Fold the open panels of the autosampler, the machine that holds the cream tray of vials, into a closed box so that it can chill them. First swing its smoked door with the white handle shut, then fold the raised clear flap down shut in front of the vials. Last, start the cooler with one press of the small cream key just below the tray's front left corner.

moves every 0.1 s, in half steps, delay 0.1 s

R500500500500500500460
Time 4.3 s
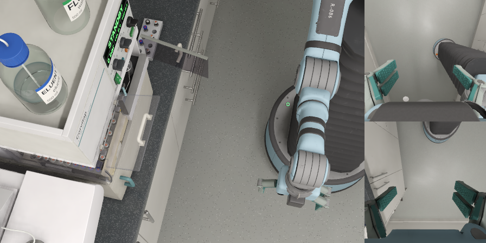C568 R546774311500600500597500476120e560735366 L721697343500600500403500524120e725659399

R492504502500500508460
R478512504500498518460
R462520509502496530460
R454526513505496536460
R448524521505496538460
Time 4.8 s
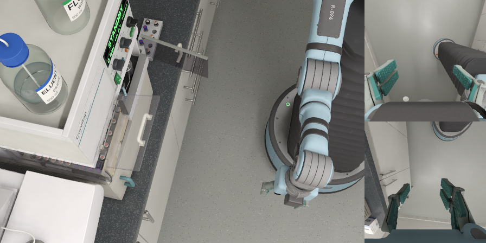C568 R541777312486599501596514478062e561738367 L721697342500600500403500524120e725659399

R446522527505496540460
R447518535505498540463
R447512545507498542500
R449504557509498540500
R451496567511498540500
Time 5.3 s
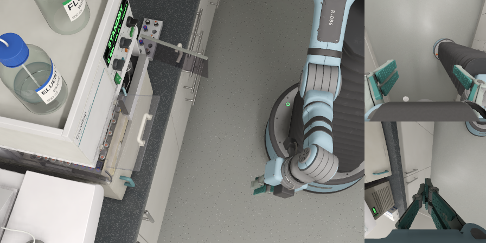C568 R527781320454589504587546482000e565751372 L721697342500600500403500524120e725659399

R455486577511500540500
R459476585513502540500
R466468595517506540500
R470458601519508538500
R476452604521508536500
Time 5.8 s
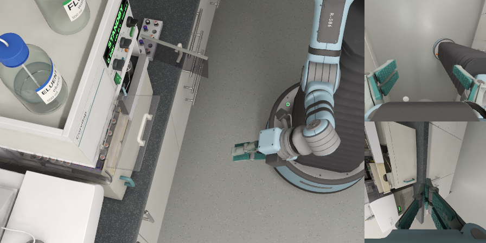C568 R517776341428568512567573487000e570768383 L721697342500600500403500524120e725659399

R482446606523510534500
R488444604520510530500
R492442604518510526500
R498442604514510520500
R504442604510508514500
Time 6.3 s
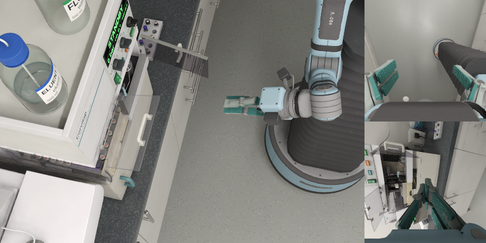C568 R514762368415546524547588496000e575777394 L721697342500600500403500524120e725659399

R505458576
R503480538504506504500
hold
hold
hold
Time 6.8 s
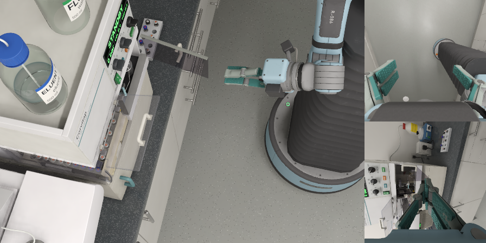C568 R515755380413542527543590498000e577779398 L722697343500600500403500524120e725659399

hold
R477486536508504508500
R453472571514506518500
R437462577518506524500
R437462557520504524500
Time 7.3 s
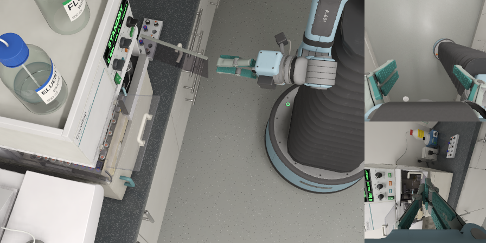C568 R509751389411533532535593503000e570781402 L722697342500600500403500524120e725659399

R448474515522500518500
R460486473522496512500
R465494441522494506500
R461496429520494504500
R453500429520494504500
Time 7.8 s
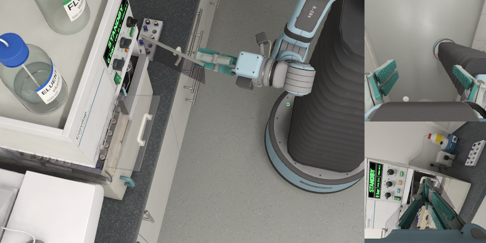C568 R497747386408516536525595521000e555781408 L721697343500600500403500524120e725659399

R443500435520494502500
R431502441520494502500
R425500449520494500500
R421500457520494500500
R419500463520496500500
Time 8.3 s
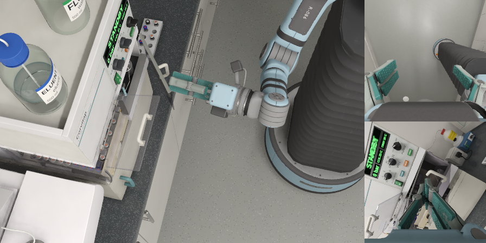C568 R480747371407508537523590538000e547774401 L721697343500600500403500524120e725659399

R422502473518496500500
R426502481514498500500
R440502491512498498500
R452502495510498498500
R466502497506498498500
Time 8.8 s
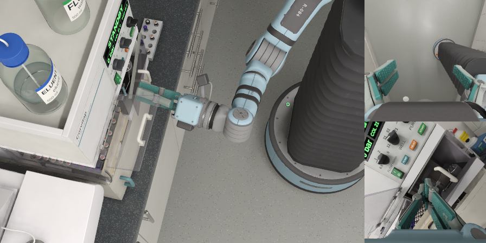C568 R462747367408502538523583550000e537765397 L721697342500600500403500524120e725659399

R476502498
R486502500
hold
hold
hold
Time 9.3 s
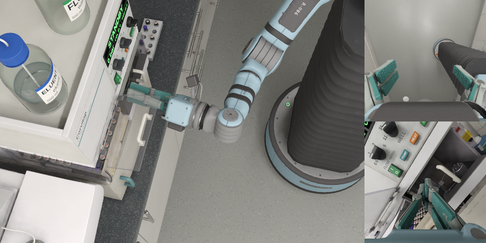C568 R458747367407502538523582552000e535763397 L722697342500600500403500524120e725659399

hold
hold
R525486464502496500500
R549470429504492498500
R564462407506486496500
R562460407510484496500
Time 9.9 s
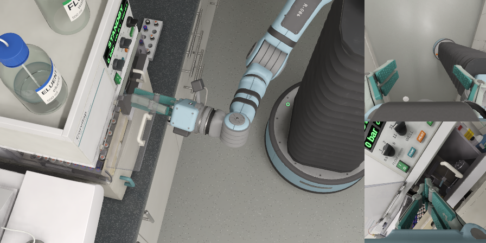C568 R462745360407503535523582553000e539762392 L721697343500600500403500524120e725659399

R558456407512482496500
R553450409512482496500
R537440413514480496500
R519428414516478496500
R493420422518476496500
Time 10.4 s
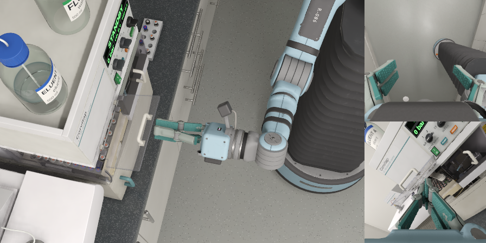C568 R476733336403504522518575564000e550752377 L722697342500600500403500524120e725659399

R467420437520476496500
R439440463522480494500
R426472487524484492500
R450510497524488490500
R482538494526490488500
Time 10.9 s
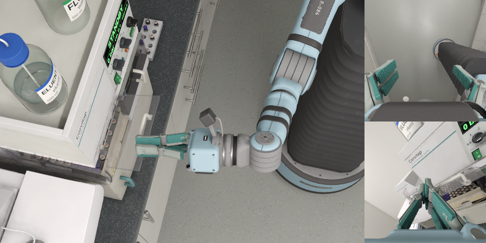C568 R466717324401507508511561579000e546734371 L722697342500600500403500524120e725659399

R504560492526492486500
R508572492526492486500
R502574494526492488500
R490568498526490488500
R478564502524488488500
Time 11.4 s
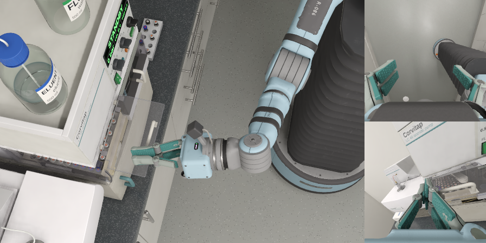C568 R465731322402517503510540591000e545739373 L722697342500600500403500524120e725659399

R468562507522488490500
R460562509522486492500
R458566509520484492500
R460566507518484494500
R464564507516484494500
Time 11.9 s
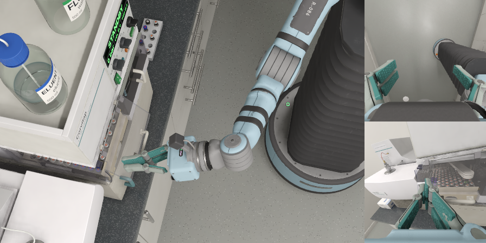C568 R457748324403526497502521598000e540744378 L721697343500600500403500524120e725659399

R470548506514486496500
R476528506510490496500
R480514506508492498500
R486504504
hold
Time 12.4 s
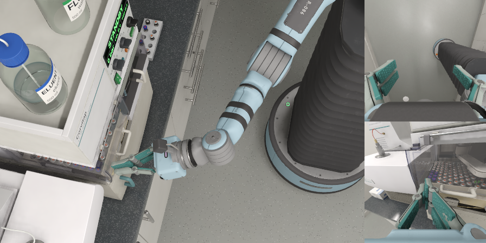C568 R450758325405530490492510599000e536746382 L721697342500600500403500524120e725659399

R496500502
hold
hold
R506536500502498496500
R516574498506494494500
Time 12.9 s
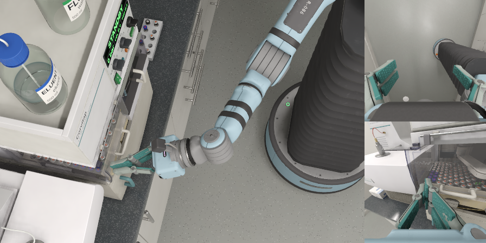C568 R449759325405530489491509599000e535747382 L722697342500600500403500524120e725659399

R518594500508492492500
R514592502508492492500
R506570502508492492500
R496542502506492496500
R484520506504496498500
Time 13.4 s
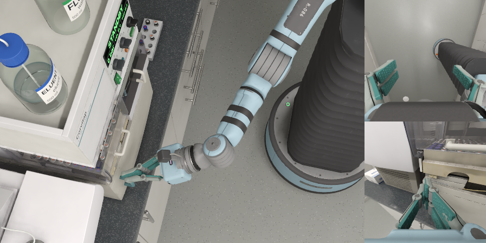C568 R452779325408536485485503599000e537752384 L721697342500600500403500524120e725659399

R474508508502498498500
R474500506
R478498504
R484498502
R488498502
